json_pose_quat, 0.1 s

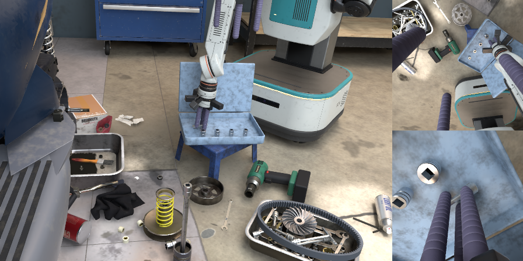R 582 -97 151, 4 -7 -100, 78 -62 7, 18. L 729 85 589, 0 0 -100, 0 -100 0, 116. Camera 1700 626 862, -73 -48 -48, -59 81 7
{"right": {"position": [0.582, -0.097, 0.151], "rotation": [0.039, 0.899, 0.437, 0.004], "gripper": 0.018}, "left": {"position": [0.729, 0.085, 0.589], "rotation": [0.000, -1.000, 0.000, 0.001], "gripper": 0.116}}

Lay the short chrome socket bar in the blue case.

{"right": {"position": [0.582, -0.097, 0.148], "rotation": [0.038, 0.899, 0.437, 0.002], "gripper": 0.040}}
